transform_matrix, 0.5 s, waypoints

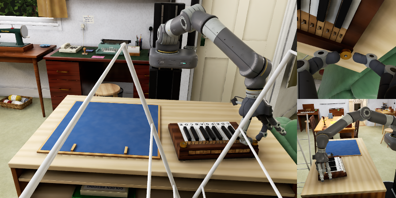R 785 314 65, 16 14 -98, -49 87 5, 25, tips 0 -25 158, 30 124 157, 0 23 161, -30 122 159. Base. Camera 1553 -67 570, -91 -3 -42, -4 100 3
matrix: -0.855 -0.494 0.157 0.785 -0.476 0.868 0.143 0.314 -0.207 0.047 -0.977 0.065; gripper: 0.025; thumb: 0.000 -0.025 0.158; index: 0.030 0.124 0.157; middle: 0.000 0.023 0.161; ring: -0.030 0.122 0.159
base: 0.000 0.000 0.000

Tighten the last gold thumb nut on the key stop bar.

matrix: -0.362 -0.932 0.029 0.785 -0.909 0.360 0.211 0.314 -0.207 0.051 -0.977 0.065; thumb: 0.000 -0.026 0.158; index: 0.030 0.124 0.158; ring: -0.030 0.125 0.156
base: 0.000 0.000 -0.001
